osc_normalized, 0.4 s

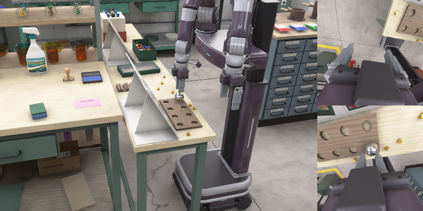R 299 89 87, 0 -1 -100, 0 -100 1, 30. L 239 499 226, 0 0 -100, 0 -100 0, 94. Base. Camera 827 1525 841, -24 -84 -49, -96 26 2

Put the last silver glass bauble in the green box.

[-0.003, -0.025, -0.084, -0.001, 0.000, 0.007, 0.36, 0.000, 0.000, 0.000, 0.000, 0.000, 0.000, -1.00, 0.000, 0.000, 0.000]
